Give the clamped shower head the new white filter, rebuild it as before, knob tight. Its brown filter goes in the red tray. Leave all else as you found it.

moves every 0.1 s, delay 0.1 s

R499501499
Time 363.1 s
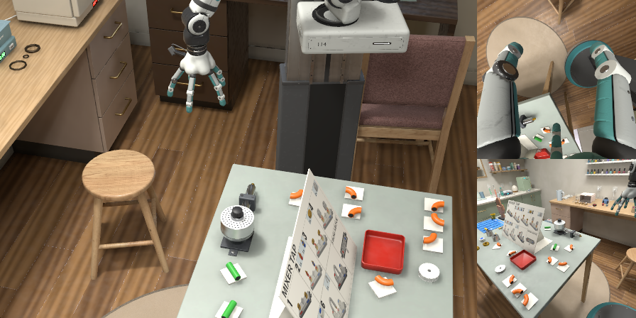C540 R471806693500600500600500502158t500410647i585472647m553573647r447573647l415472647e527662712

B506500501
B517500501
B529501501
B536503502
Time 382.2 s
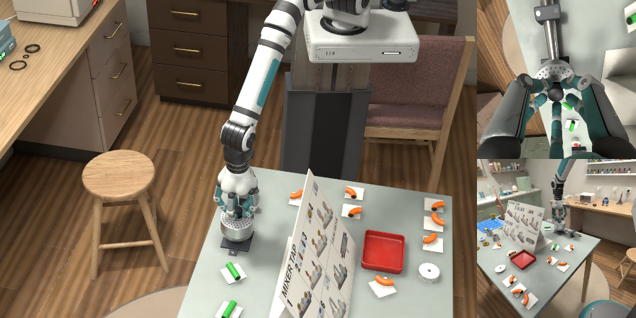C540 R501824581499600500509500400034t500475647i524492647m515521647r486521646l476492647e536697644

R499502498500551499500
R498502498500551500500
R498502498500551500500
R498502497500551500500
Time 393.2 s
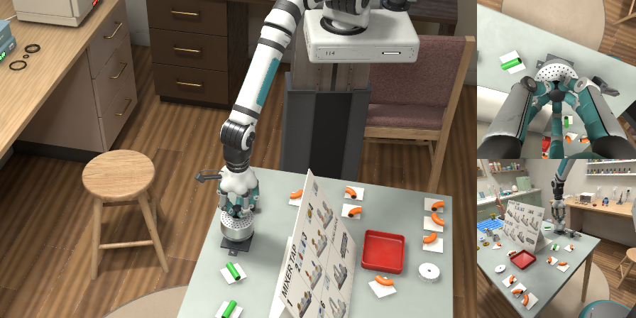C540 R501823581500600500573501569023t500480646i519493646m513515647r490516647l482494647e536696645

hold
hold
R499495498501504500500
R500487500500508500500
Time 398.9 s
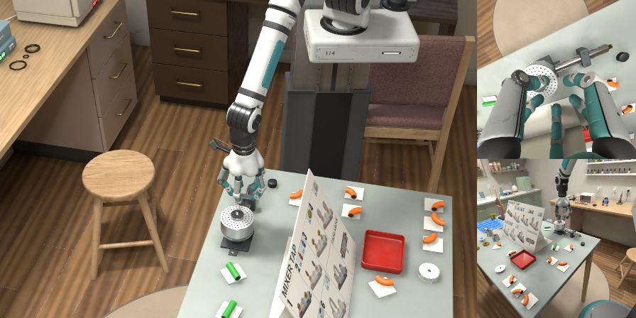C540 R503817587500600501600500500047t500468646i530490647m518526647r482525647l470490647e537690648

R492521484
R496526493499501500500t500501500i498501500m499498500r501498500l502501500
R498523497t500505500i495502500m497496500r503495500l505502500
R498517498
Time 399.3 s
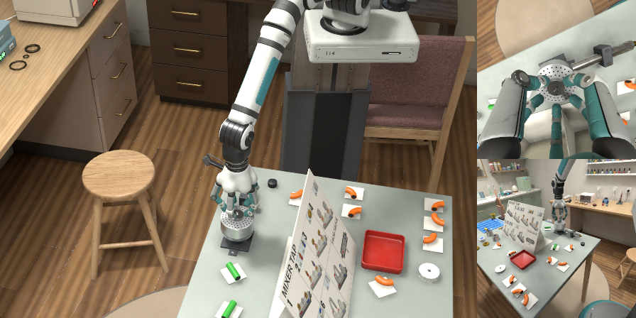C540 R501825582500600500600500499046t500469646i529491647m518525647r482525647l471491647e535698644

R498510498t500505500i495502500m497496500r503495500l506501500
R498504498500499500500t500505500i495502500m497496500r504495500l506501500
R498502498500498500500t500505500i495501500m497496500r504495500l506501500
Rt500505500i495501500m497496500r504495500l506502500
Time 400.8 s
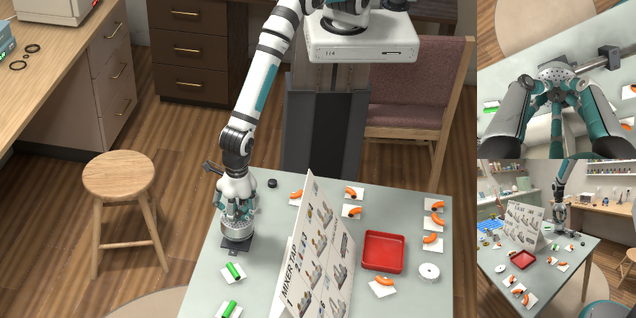C540 R501827581500600500600500501029t500477646i521493646m514519647r487518647l478492647e535699644

R498480498
R499478498
R498476497
R499475498501499500500
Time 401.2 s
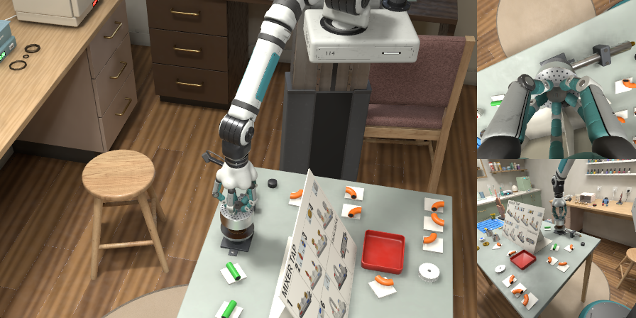C540 R501817581500600499600500501029t500477646i521493646m514519647r487518647l478492647e537692647

R501474500
R506475503
R516482511
R527490520
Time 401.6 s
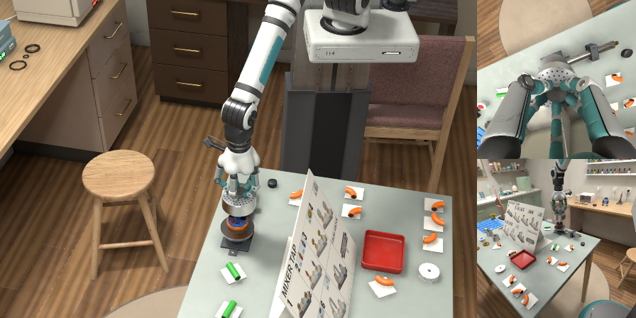C540 R504806584500600500600500502029t500477646i521493646m514519647r487518647l478492647e540683651

R535499526
R538507529l512506494
R537519527
R532529524
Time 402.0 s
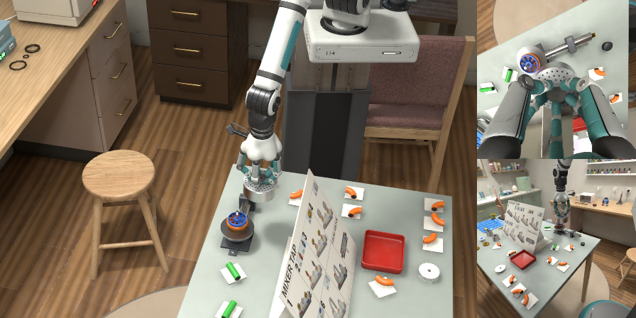C540 R518807595499600500600501502029t500477646i521493646m514519647r487518647l478492647e546675655

R523540517
R515548511
R508551505i487503494m491491494r508489494
R503549502
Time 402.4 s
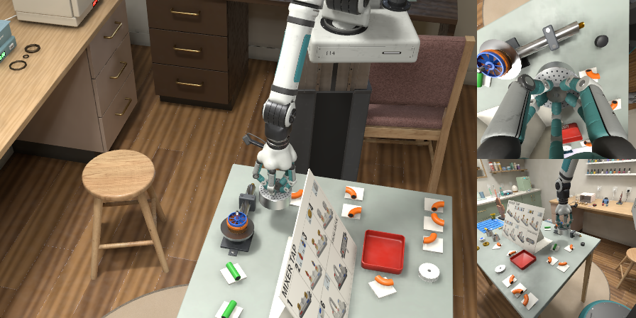C540 R528827603500600500600500502029t500477646i521493646m514519647r487518647l478492647e547681649

R500539500
R499528498
R498519498
R498513498t500506498i490502496m493493496r506491496l509505496
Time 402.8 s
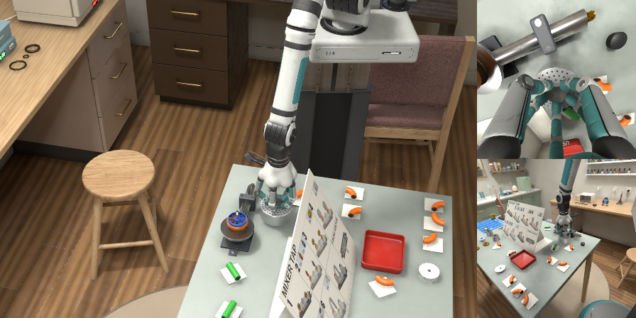C540 R529840603500600500600500502029t500478646i521493646m514519647r487518647l478492647e545690644

R498507499t500502500i497501499m498497499r502497499l503502499
R499504499t500499500i501500500m501500500r500501500l499500500
Rm500501500
Rt500499499m500501499r499501499
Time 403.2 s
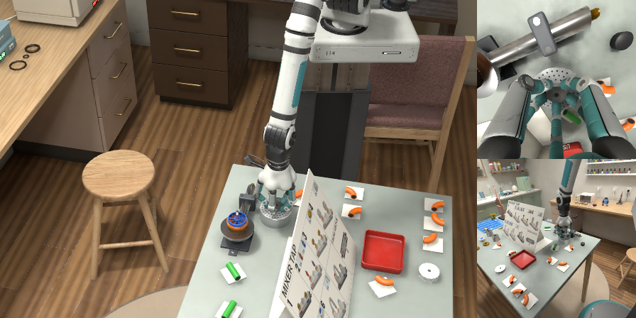C540 R529841603500600500600500502032t500476646i523493647m515520647r486519647l477492647e544690644

Ri501500500m500501500r499501500l499500500
Rt500497500i503499500m502503500r498503500l497499500
Rt500495500i506498500m503504500r496506500l494498500
Ri506497500m503505500r495506500l493498500
Ri506497500m503504500r496506500l494499500
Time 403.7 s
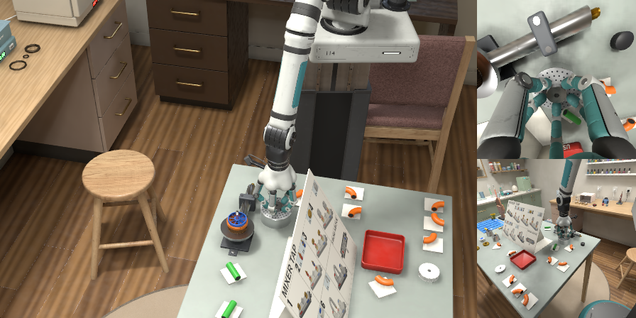C540 R529841603500600500600500502041t500471646i527492646m517523646r483523646l473491646e544691644

Rt500499501m502503500r497504500
Rl497500500
hold
Rt500501500i501500500l499500500
Rt500504498i494502498m497495498r504495498l506502498
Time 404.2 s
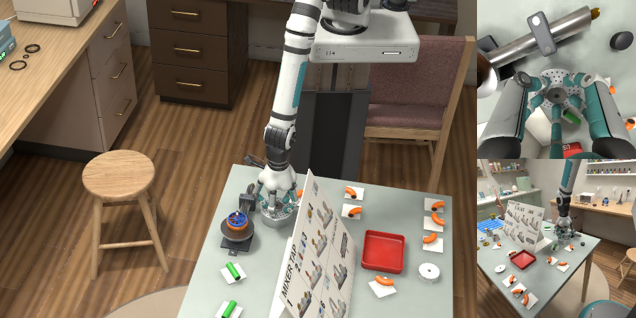C540 R529841603500600500600500502046t500471647i530490646m519526646r481526646l469490646e545691644

R498502499t500505498i492503497m495493497r505493497l509502497
R498497498t500502498i495502498m497495498r504495498l506502498
R498490498t500497501i501500501m501501501r499501501l499499501
R498480498500501500500t500490502i509497502m506508502r495507502l491497502
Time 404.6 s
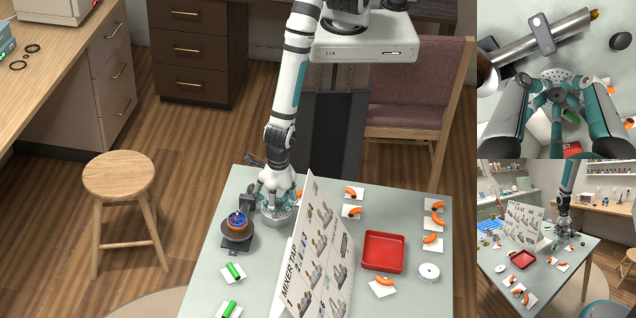C540 R529839603500600500600500502036t500474645i525492644m515521644r484521644l476492644e545689644

R497471497t500487502i513496502m508511502r492510502l487496502
R491463492
R484459487
R474465479t500498500
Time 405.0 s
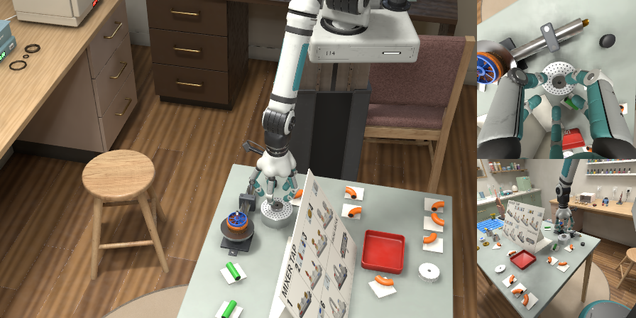C540 R525823601500600500600500501061t500461647i537488646m523531646r477531646l464488646e547679651

R467476474
R460488469r500501500
R458497466500501500500
R461505469
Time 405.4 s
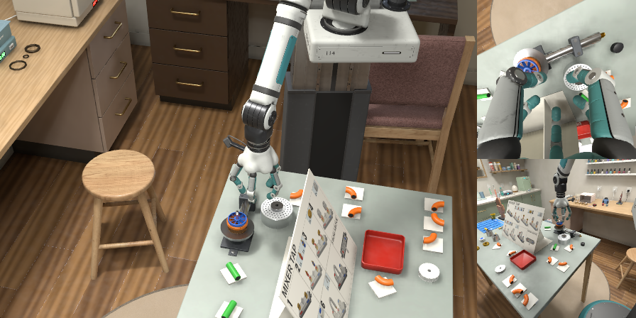C540 R510816589500600500600500500063t500461647i538488646m523532646r477532647l463488646e541684649

R467510473
R478518482
R488525491
R496529496
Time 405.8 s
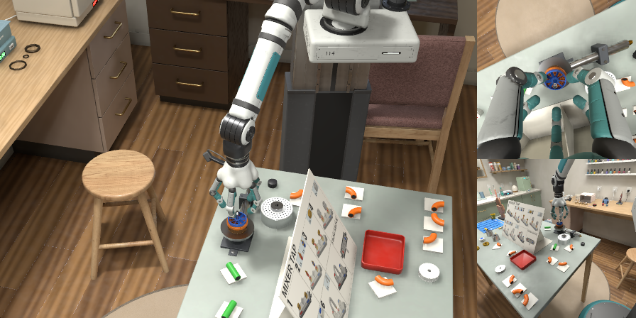C540 R501822582500600500600500500063t500461647i538488646m523532646r477532647l463488646e536696645

R498528497500501500500t500502500i499500500m499499500r501499500l501500500
R499524497t500506500i495501500m497496500r503496500l505501500
R498518498
Rt500506500m497496500r503496500
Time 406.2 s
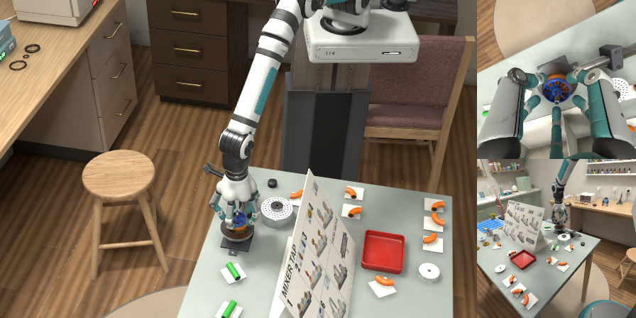C540 R501832581500600500600500499055t500465647i534489647m521529646r479529647l466489647e535702643

R498504498500499500500t500505500i495502500m497496500r503496500l505502500
R498502498500498500500t500505500m497496500r503496500
R498502498500498500500t500505500i496502500m497496500r503496500l504502500
Rt500501500i495502500m499500500r500499500l500501500
